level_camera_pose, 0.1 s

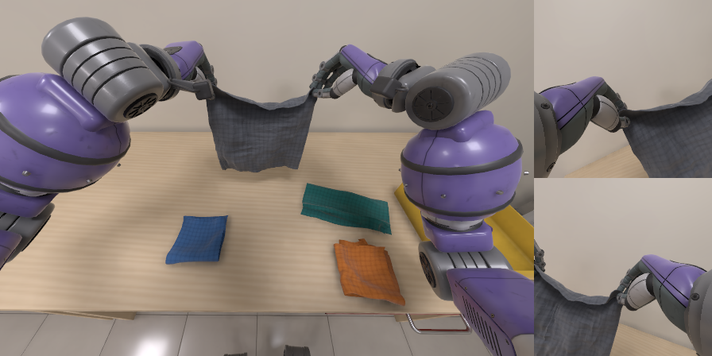R 107 158 396, -52 70 50, -2 -59 80, 0, tips 16 43 122, 21 58 124, 4 57 125, -12 55 122. L -121 159 396, 11 80 59, 0 59 -81, 0, tips 15 -38 124, 21 -53 125, 4 -54 125, -13 -49 122. Base. Head 0 48. Camera 1292, 0 74 67, 100 0 0
R527540349448570550498441580000t500500500i500500500m500500500r500500500 L470540349511580559500559419000t500500500i500500500m500500500r500500500 B500500500 E500500

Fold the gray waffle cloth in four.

Rt500502499i500499499 B499502500
